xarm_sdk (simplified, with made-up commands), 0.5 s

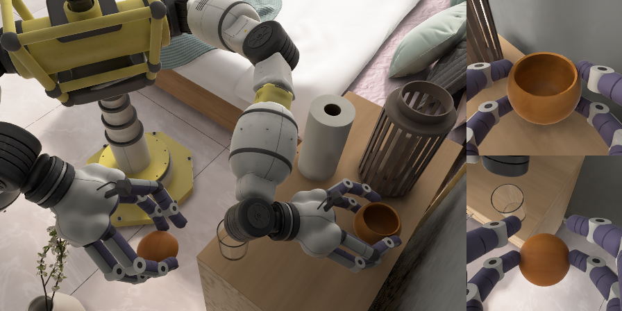R 899 20 186, 31 56 -77, 88 -47 0, 64, tips 29 -45 235, 29 45 235, -29 50 235, -29 -50 235. L 991 505 82, 19 91 -37, 98 -21 0, 88, tips 30 56 234, 29 -57 234, -29 -55 234, -29 55 234. Camera 1276 26 927, -57 23 -79, 37 93 0
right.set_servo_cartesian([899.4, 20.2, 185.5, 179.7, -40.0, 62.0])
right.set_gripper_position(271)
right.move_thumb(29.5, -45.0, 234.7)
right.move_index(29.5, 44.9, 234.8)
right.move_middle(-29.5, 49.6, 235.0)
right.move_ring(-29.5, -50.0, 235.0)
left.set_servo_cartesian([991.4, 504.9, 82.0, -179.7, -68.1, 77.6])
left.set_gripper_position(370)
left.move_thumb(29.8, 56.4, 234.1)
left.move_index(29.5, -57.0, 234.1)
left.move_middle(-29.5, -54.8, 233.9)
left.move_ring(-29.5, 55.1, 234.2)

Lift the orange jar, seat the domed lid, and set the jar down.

right.set_servo_cartesian([899.7, 20.2, 187.8, 179.7, -39.9, 62.0])
right.set_gripper_position(273)
right.move_thumb(29.5, -45.4, 234.8)
right.move_index(29.5, 45.2, 234.9)
right.move_middle(-29.5, -1.8, 217.0)
right.move_ring(-29.5, 2.1, 217.0)
left.set_servo_cartesian([987.8, 500.8, 87.5, -179.8, -68.1, 77.2])
left.set_gripper_position(307)
left.move_thumb(29.5, 31.5, 229.1)
left.move_index(29.5, -20.4, 225.5)
left.move_middle(-29.5, -20.3, 226.3)
left.move_ring(-29.5, 20.2, 226.2)
